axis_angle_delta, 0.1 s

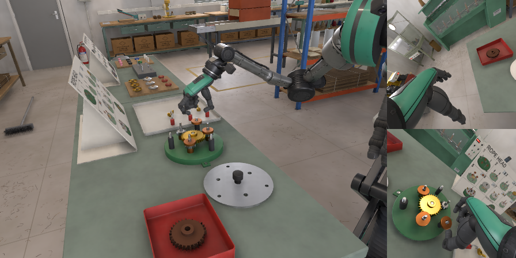R 365 -574 90, 0 0 -100, 91 -41 0, 30, tips 16 16 107, 16 78 108, 6 43 74, -10 40 66, -21 40 59. L 461 1 264, 0 0 -100, -100 0 0, 96, tips 15 12 123, 21 -106 124, 4 -106 125, -13 -107 122, -28 -104 102. Camera 891 87 468, -54 -71 -46, -77 63 -6

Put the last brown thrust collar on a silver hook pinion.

right position: 0.0 -0.3 -0.4; gripper: 2.9; thumb: 0.0 0.0 0.0; index: 0.0 0.0 0.0; middle: 0.0 0.0 -0.1; ring: 0.0 0.0 0.0; little: -0.1 0.0 0.0
left position: 0.0 0.0 0.0
